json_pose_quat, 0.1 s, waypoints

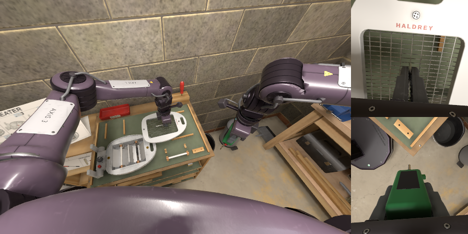R 380 -205 291, 1 0 -100, 92 -40 1, 42. L 525 98 110, 0 0 -100, -94 -35 0, 3. Base. Head 5 54. Camera 130 6 741, 58 5 -81, 9 -100 0
{"right": {"position": [0.380, -0.205, 0.291], "rotation": [0.003, 0.836, 0.549, 0.002], "gripper": 0.042}, "left": {"position": [0.525, 0.098, 0.110], "rotation": [0.000, 0.820, -0.572, -0.002], "gripper": 0.003}, "base": [0.000, 0.000, 0.000], "head": [0.086, 0.942]}

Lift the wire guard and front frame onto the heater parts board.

{"right": {"position": [0.381, -0.205, 0.293], "rotation": [0.002, 0.836, 0.549, 0.000], "gripper": 0.031}, "left": {"position": [0.559, 0.061, 0.110], "rotation": [0.000, 0.825, -0.565, 0.001], "gripper": 0.000}, "head": [0.082, 0.935]}
